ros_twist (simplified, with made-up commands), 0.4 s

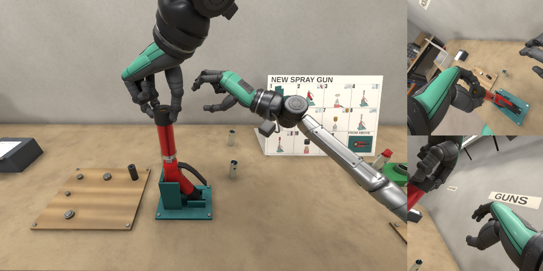R 646 3 1012, 42 76 -49, 25 43 87, 45, tips 15 17 124, 23 77 125, 6 77 125, -10 40 66, -22 39 59. L 509 80 1042, -1 0 -100, -50 -87 1, 29, tips 15 -24 124, 25 -68 125, 5 -69 125, -10 -43 56, -22 -41 51. Base. Head 0 22. Camera 199 -1 1211, 81 0 -59, 0 -100 0

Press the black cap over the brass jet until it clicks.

right_twist: {linear: {x: 0.000, y: 0.000, z: 0.000}, angular: {x: 0.00, y: 0.00, z: 0.00}}
right_gripper: {position: 0.046}
right_thumb: {thumb_x: 0.000, thumb_y: 0.000, thumb_z: 0.000}
right_index: {index_x: 0.000, index_y: 0.000, index_z: 0.000}
right_middle: {middle_x: 0.000, middle_y: 0.000, middle_z: 0.000}
right_ring: {ring_x: 0.000, ring_y: 0.000, ring_z: 0.000}
right_little: {little_x: 0.000, little_y: 0.000, little_z: 0.000}
left_twist: {linear: {x: -0.002, y: 0.001, z: -0.019}, angular: {x: 0.02, y: 0.01, z: -0.01}}
left_gripper: {position: 0.014}
left_thumb: {thumb_x: 0.000, thumb_y: 0.000, thumb_z: 0.000}
left_index: {index_x: 0.000, index_y: 0.000, index_z: 0.000}
left_middle: {middle_x: 0.000, middle_y: 0.000, middle_z: 0.000}
left_ring: {ring_x: 0.000, ring_y: 0.000, ring_z: 0.000}
left_little: {little_x: 0.000, little_y: 0.000, little_z: 0.000}
cmd_vel: {linear: {x: 0.000, y: 0.000}, angular: {z: 0.000}}
head: {pan: 0.00, tilt: 0.00}
